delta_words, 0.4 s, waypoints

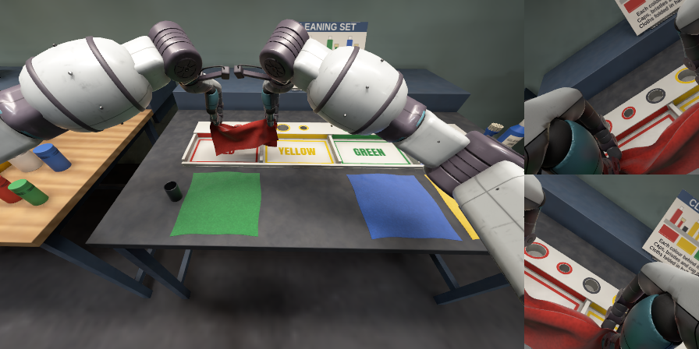R 29 324 569, 0 100 0, 3 0 100, 0, tips 23 52 151, 31 70 154, 6 70 154. L -154 325 571, 1 100 1, -2 1 -100, 0, tips 22 -54 150, 30 -67 153, 6 -68 153. Base. Head 0 46. Camera 503, 0 72 70, 100 0 0

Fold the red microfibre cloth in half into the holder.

R left 37 away 39 ccw 1 tipleft 1t501515494i499487495m500495498 L left 37 away 38 tipaway 0t502489495i500510496m500504498 B500500500 E500500
